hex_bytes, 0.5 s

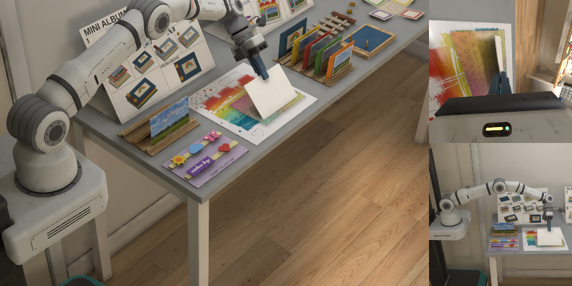R 162 1199 1752, 48 76 -43, 56 -65 -51, 2. Base. Camera 1286, 1 64 77, 100 -1 0

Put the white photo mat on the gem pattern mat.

7FB6248DD800800800FF0800800800
